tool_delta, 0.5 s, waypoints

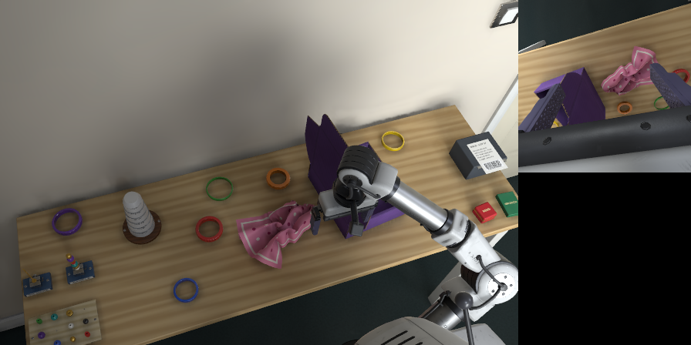R 199 1018 531, 0 100 0, -96 0 -28, 110. Base. Camera 1359, 1 84 55, 100 -2 0

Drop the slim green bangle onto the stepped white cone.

R501499499500500500500 B520508500
